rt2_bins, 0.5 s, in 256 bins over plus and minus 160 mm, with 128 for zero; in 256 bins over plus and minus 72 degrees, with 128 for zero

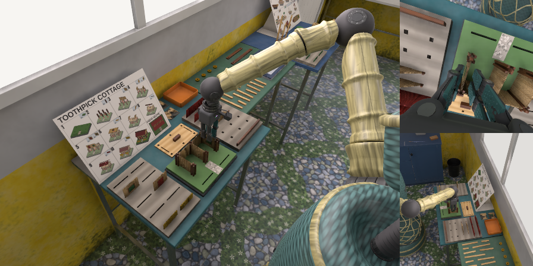R 652 -218 106, 0 -1 -100, -10 100 -1, 22. Camera 193 370 890, 45 -52 -72, -74 -68 3

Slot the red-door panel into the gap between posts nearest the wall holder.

0 129 187 148 128 128 165 205
